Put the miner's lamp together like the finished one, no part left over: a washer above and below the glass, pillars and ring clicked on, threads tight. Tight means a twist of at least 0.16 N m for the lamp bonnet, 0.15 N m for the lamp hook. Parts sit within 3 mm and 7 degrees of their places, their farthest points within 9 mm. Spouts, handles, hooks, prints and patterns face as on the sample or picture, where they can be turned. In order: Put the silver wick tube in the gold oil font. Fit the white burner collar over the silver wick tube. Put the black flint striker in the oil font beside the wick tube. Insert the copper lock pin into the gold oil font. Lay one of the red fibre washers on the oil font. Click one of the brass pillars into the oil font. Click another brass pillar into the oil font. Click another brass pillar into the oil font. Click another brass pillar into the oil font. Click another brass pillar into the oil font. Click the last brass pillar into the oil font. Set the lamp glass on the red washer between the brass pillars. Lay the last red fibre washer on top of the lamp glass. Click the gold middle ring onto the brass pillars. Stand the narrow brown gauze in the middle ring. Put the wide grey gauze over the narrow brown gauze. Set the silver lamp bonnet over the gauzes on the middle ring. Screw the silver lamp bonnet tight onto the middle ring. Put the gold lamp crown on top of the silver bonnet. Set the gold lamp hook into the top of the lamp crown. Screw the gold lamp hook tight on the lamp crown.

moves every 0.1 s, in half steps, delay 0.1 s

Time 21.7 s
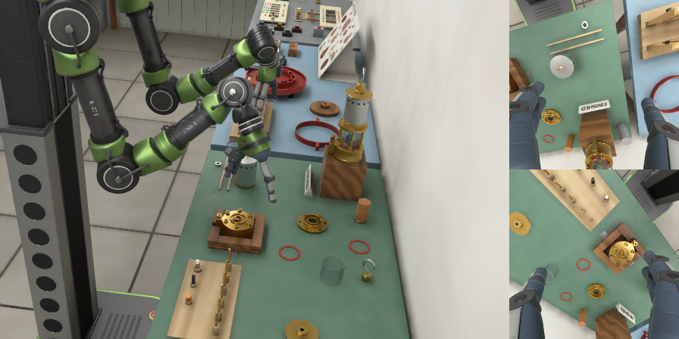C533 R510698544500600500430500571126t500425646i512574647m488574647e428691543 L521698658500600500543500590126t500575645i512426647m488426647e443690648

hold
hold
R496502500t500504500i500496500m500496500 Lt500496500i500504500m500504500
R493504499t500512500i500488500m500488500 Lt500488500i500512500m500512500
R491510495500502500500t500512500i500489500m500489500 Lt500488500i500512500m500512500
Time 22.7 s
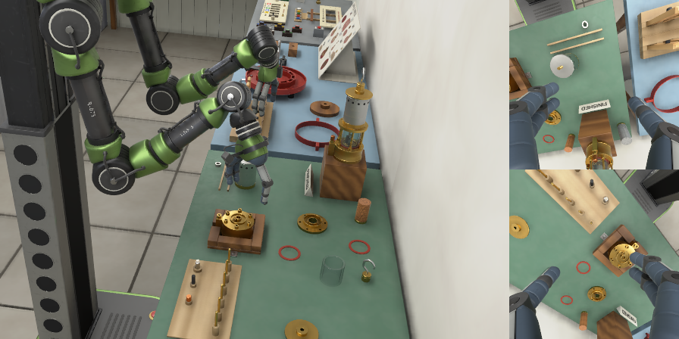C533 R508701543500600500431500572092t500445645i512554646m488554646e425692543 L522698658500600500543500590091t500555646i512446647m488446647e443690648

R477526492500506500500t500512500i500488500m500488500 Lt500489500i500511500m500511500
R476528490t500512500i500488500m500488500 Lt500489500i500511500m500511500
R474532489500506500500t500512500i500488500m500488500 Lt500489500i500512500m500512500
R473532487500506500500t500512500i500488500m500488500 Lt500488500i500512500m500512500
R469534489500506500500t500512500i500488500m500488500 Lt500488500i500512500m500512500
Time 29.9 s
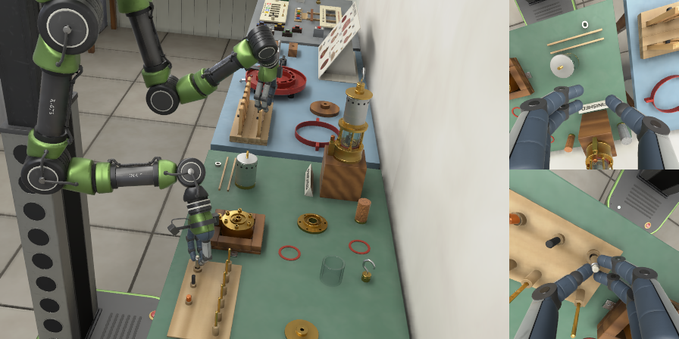C533 R481748533500600500453500588002t500490645i512513647m488506645e387690537 L522698658500600500543500590029t500524645i512478647m488478647e443690648

R539424564502508504500
R556440589503508503500
R568454608503508503500
R573460613503508503500
R571462614503508503500
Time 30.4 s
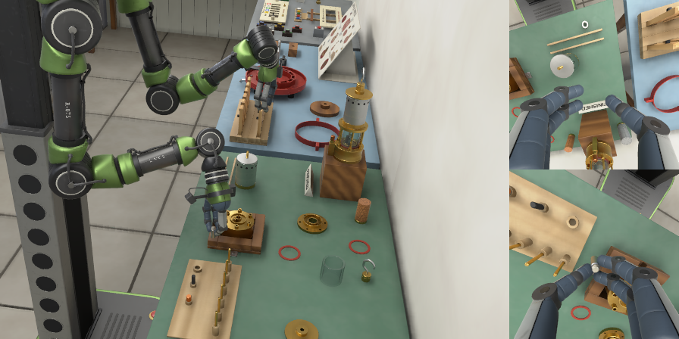C533 R491736548498600501458498591002t500490645i512513647m488506645e400693537 L522698658500600500543500590029t500524645i512478647m488478647e443690648

R570464612503508503500
R561482600505508502500
R551504583505506502500
R530526551503506503500
R514534523
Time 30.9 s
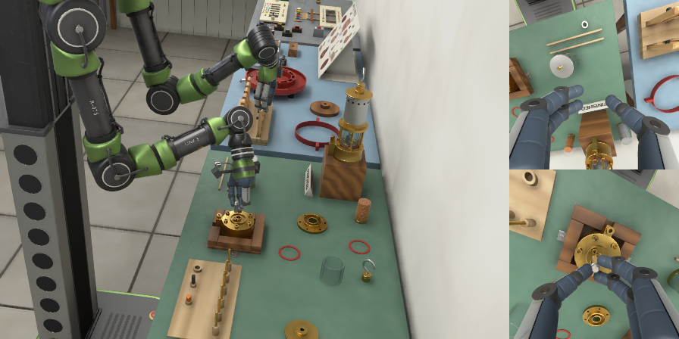C533 R505733571496600504463495593002t500490645i512513647m488506645e425692547 L522698658500600500543500590029t500524645i512478647m488478647e443690648

R502528506
R497514499502500499500
R497504499
hold
hold
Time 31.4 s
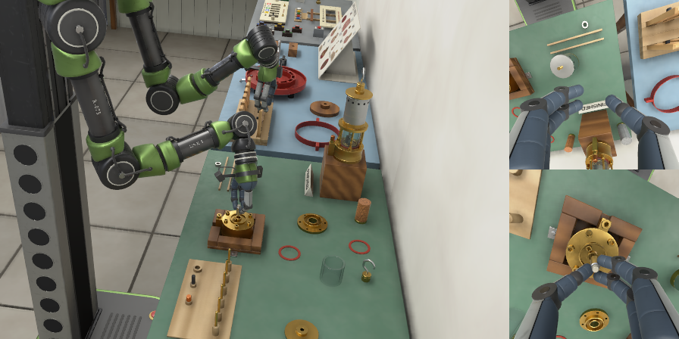C533 R506737572496600505464494593002t500490645i512513647m488506645e425691548 L521698658500600500543500590029t500524646i512478647m488478647e443690648

R499502498
R498506496501500497500
R496510495
R496512495
R497512497499500498500
R499512498
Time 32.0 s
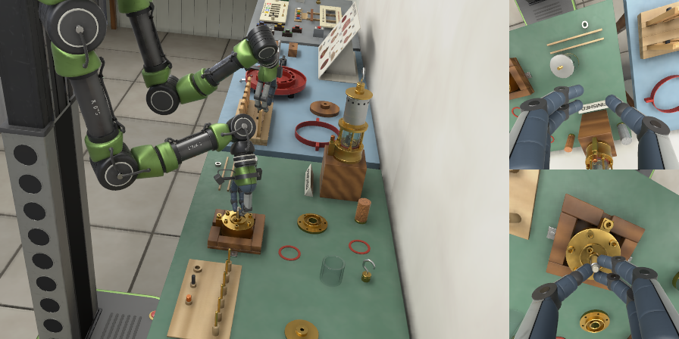C533 R506739571497600505464494593002t500490645i512513647m488506645e424692547 L522698658500600500543500590029t500524646i512478647m488478647e443690648

R498512501
R498510501
hold
R497502499
hold
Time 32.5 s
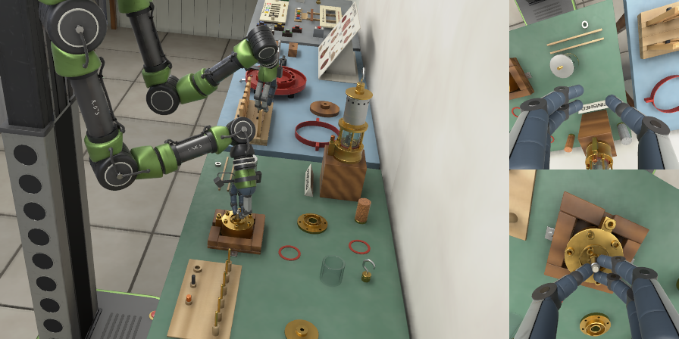C533 R506741571497600505464495593002t500490645i512513647m488506645e424692547 L522698658500600500543500590029t500524645i512478647m488478647e443690648

hold
R499496498t500501500i500497499
R499494498t500499500i500499500
Rt500499500i500502500m500502500
Rt500497500i500503500m500503500
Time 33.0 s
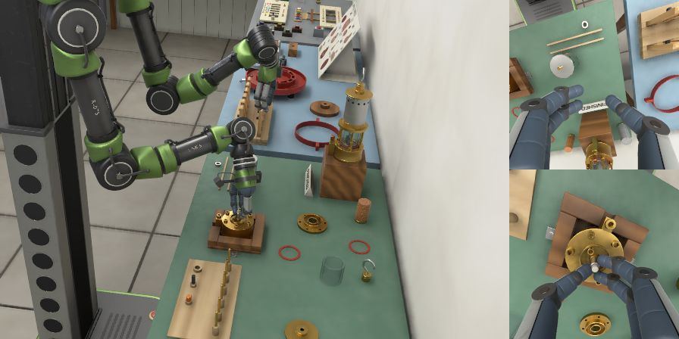C533 R506741571497600505464495593003t500489645i512513647m488506645e424692547 L522698658500600500543500590029t500524646i512478647m488478647e443690648

Rt500496500i500504500m500505500
R498498501t500495500i500504500m500507501
Rt500496500i500501500m500507501
Rt500497500
Rm500503501
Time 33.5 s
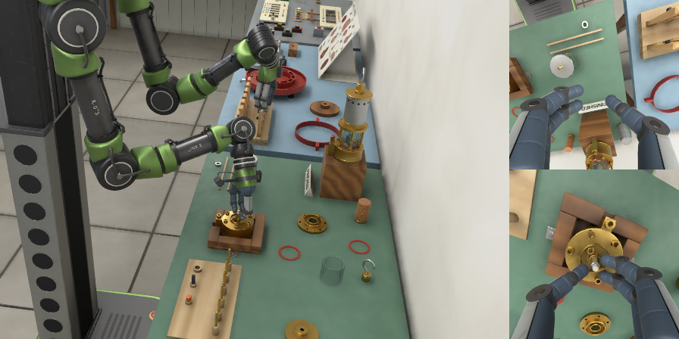C533 R506740571497600505464495593015t500484645i512517647m488514646e424692547 L522698658500600500543500590029t500524645i512478647m488478647e443690648

R497488499 L494506500
R497472499m500502500 L484516502
R495448493m500501500 L469536504
R490424487497500499500 L453554506
R478418463 L441572509
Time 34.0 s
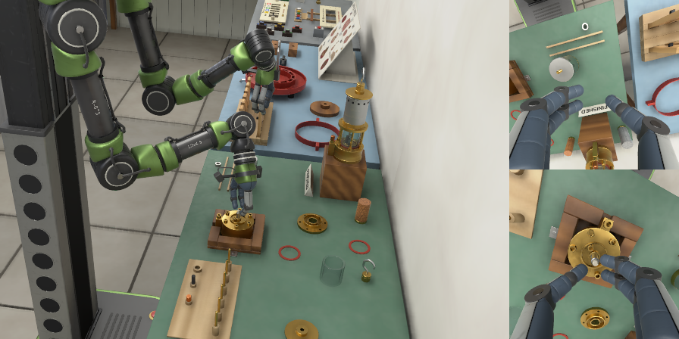C533 R506735571497600505464495593017t500483645i512517647m488516646e424692547 L519702659500600500543500590029t500524645i512478647m488478647e439691648

R460432430497500497500 L431586511500498500500
R444454402 L427594511
R436468388495500498500 L422596511
R437474390 L422596511
R442478396495500498500 L423596512500498500500
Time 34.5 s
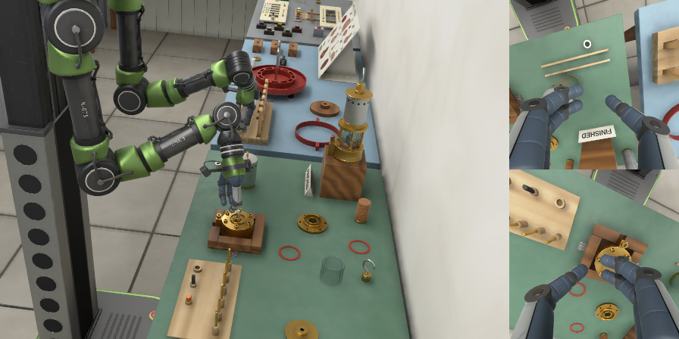C533 R497723554499600502464497593017t500483645i512517647m488516646e415693542 L504721661500600500542500591029t500524645i512478647m488478647e418693650

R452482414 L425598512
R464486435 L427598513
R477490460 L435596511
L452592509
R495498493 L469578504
